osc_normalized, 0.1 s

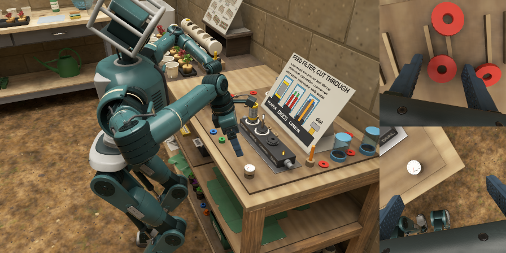R 405 -266 238, 34 0 -94, 1 -100 0, 110. L 351 345 35, 0 17 -98, 100 -3 0, 53. Base. Camera 306 -1074 834, -5 83 -55, 100 3 -4

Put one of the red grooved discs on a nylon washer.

[0.000, 0.000, 0.000, 0.000, 0.000, 0.000, -1.00, 0.000, 0.000, 0.000, -0.001, 0.001, -0.005, 0.04, 0.000, 0.000, 0.000]
